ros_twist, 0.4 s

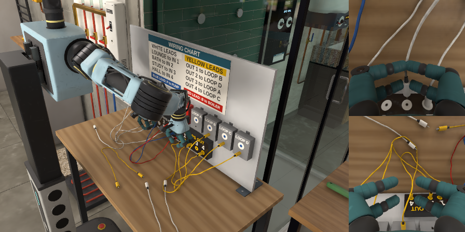R 359 -342 203, 4 0 -100, 0 100 0, 25, tips 19 -20 109, 19 21 109, -19 20 109, -19 -20 109. L 441 31 65, 0 0 -100, 3 100 0, 0, tips 19 4 109, 19 -6 109, -19 -12 107, -19 11 107. Base. Camera -268 -1089 884, 55 68 -49, 78 -62 1

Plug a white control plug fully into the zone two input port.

right_twist: {linear: {x: 0.000, y: 0.000, z: 0.000}, angular: {x: 0.00, y: 0.00, z: 0.00}}
right_gripper: {position: 0.025}
right_thumb: {thumb_x: 0.000, thumb_y: 0.000, thumb_z: 0.000}
right_index: {index_x: 0.000, index_y: 0.000, index_z: 0.000}
right_middle: {middle_x: 0.000, middle_y: 0.000, middle_z: 0.000}
right_ring: {ring_x: 0.000, ring_y: 0.000, ring_z: 0.000}
left_twist: {linear: {x: 0.016, y: 0.001, z: -0.005}, angular: {x: 0.01, y: 0.01, z: -0.02}}
left_gripper: {position: 0.000}
left_thumb: {thumb_x: 0.000, thumb_y: 0.000, thumb_z: 0.000}
left_index: {index_x: 0.000, index_y: 0.000, index_z: 0.000}
left_middle: {middle_x: 0.000, middle_y: 0.000, middle_z: 0.000}
left_ring: {ring_x: 0.000, ring_y: 0.000, ring_z: 0.000}
cmd_vel: {linear: {x: 0.000, y: 0.000}, angular: {z: 0.000}}
